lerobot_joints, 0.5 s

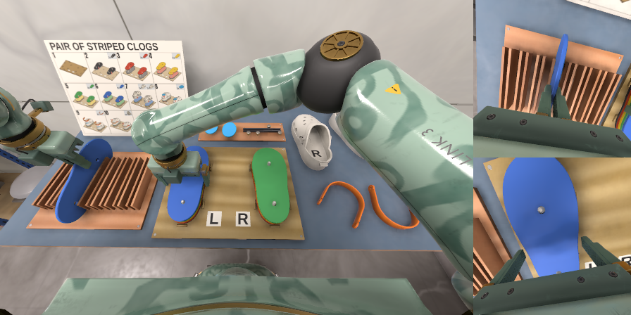R joints 112 -17 -111 83 126 -80 119, 387 147 38, 0 0 -100, -2 -100 0, 110. L joints 43 87 -33 120 116 -103 63, 416 429 87, 10 1 -99, -1 -100 -1, 6. Torso joints 243. Base. Head 0 55. Camera 180 0 457, 57 0 -82, 0 -100 0
{"right_j1.pos": 111.6, "right_j2.pos": -16.9, "right_j3.pos": -111.3, "right_j4.pos": 82.7, "right_j5.pos": 125.7, "right_j6.pos": -79.7, "right_j7.pos": 118.9, "right_grip.pos": 100, "left_j1.pos": 43.4, "left_j2.pos": 86.7, "left_j3.pos": -32.9, "left_j4.pos": 119.5, "left_j5.pos": 115.5, "left_j6.pos": -102.8, "left_j7.pos": 62.9, "left_grip.pos": 5, "t1.pos": 242.7, "forward.pos": 0.0, "left.pos": 0.0, "turn_left.pos": 0.0, "pan.pos": 0.0, "tilt.pos": 55.0}

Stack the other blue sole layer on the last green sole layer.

{"right_j1.pos": 113.3, "right_j2.pos": -16.0, "right_j3.pos": -109.9, "right_j4.pos": 83.7, "right_j5.pos": 127.1, "right_j6.pos": -80.4, "right_j7.pos": 119.0, "right_grip.pos": 100, "left_j1.pos": 43.6, "left_j2.pos": 86.7, "left_j3.pos": -32.8, "left_j4.pos": 119.4, "left_j5.pos": 115.9, "left_j6.pos": -103.2, "left_j7.pos": 63.0, "left_grip.pos": 7, "t1.pos": 242.7, "forward.pos": 0.0, "left.pos": 0.0, "turn_left.pos": 0.0, "pan.pos": 0.0, "tilt.pos": 55.0}
